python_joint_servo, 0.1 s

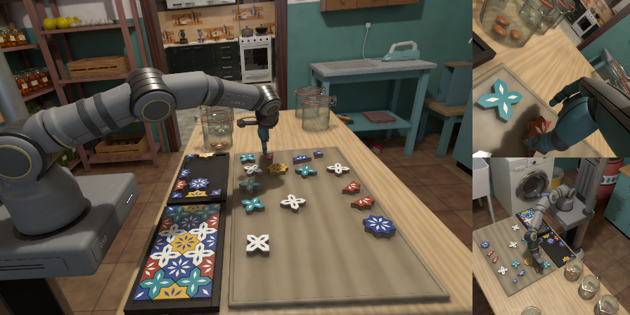R joints -13 68 33 48 4 49 -67, 547 360 837, 1 2 -100, 6 100 2, 35, tips 12 7 105, 13 72 105, 5 36 62. Torso joints 507. Base. Camera 491 -485 1223, -4 90 -44, 100 1 -8
arm.servo_j([-0.227, 1.195, 0.578, 0.832, 0.077, 0.858, -1.178])
arm.gripper.move(0.035)
arm.move_thumb(0.012, 0.007, 0.105)
arm.move_index(0.013, 0.072, 0.105)
arm.move_middle(0.005, 0.036, 0.062)
torso.move(0.507)
base.move(0.000, 0.000, 0.000)

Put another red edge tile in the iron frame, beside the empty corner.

arm.servo_j([-0.247, 1.234, 0.550, 0.765, 0.079, 0.846, -1.117])
arm.move_middle(0.005, 0.036, 0.063)
